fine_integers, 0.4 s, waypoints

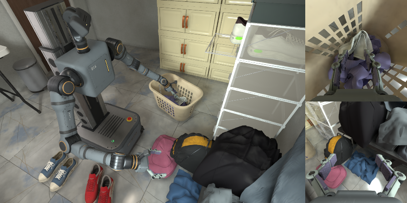R 615 -237 519, 68 53 -50, 59 -81 -5, 106. L 363 621 180, 51 29 -81, 48 -87 0, 48. Camera 801 -596 1348, -36 62 -70, 89 45 -7
61523,-23666,51873,-23405,-7285,-13273,10595,36259,62096,18009,-27573,-7110,-8893,4768

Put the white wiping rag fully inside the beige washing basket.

61481,-23703,51808,-23394,-7284,-13285,10600,36270,62032,19235,-27547,-7142,-8927,5170
